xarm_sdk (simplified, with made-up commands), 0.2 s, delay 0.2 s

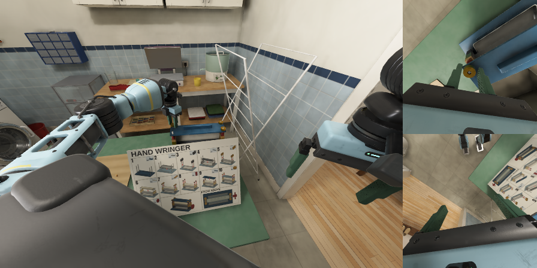R 346 -116 1193, 0 0 -100, 0 100 0, 110. L 581 457 999, -1 2 -100, -21 -98 -2, 35. Base. Head 27 40. Camera 108 39 1439, 68 35 -64, 45 -89 0
right.set_servo_cartesian([346.4, -115.8, 1192.9, 180.0, 0.0, 179.9])
right.set_gripper_position(850)
left.set_servo_cartesian([580.8, 456.9, 999.4, -179.1, 0.7, -12.2])
left.set_gripper_position(270)
base.move(0.0, 0.0, 0.0)
head.move(27.0, 40.0)

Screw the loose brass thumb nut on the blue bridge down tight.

right.set_servo_cartesian([346.1, -116.1, 1192.8, 180.0, 0.0, 179.9])
left.set_servo_cartesian([580.7, 457.0, 999.4, -178.9, 0.3, 9.5])
base.move(-0.2, 0.1, 0.0)
